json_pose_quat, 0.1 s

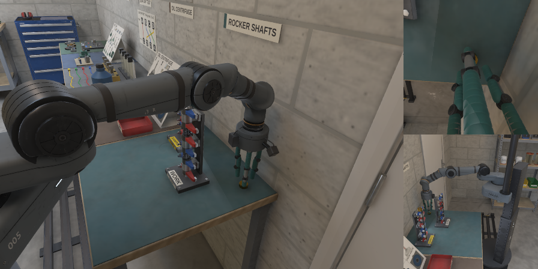R 574 422 43, 0 0 -100, 16 99 0, 44. Base. Camera 428 -250 608, -1 86 -51, 100 3 3
{"arm": {"position": [0.574, 0.422, 0.043], "rotation": [0.001, -0.081, -0.997, -0.002], "gripper": 0.044}, "base": [0.000, 0.000, 0.000]}

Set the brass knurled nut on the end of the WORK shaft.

{"arm": {"position": [0.575, 0.422, 0.026], "rotation": [0.000, -0.081, -0.997, -0.003]}}
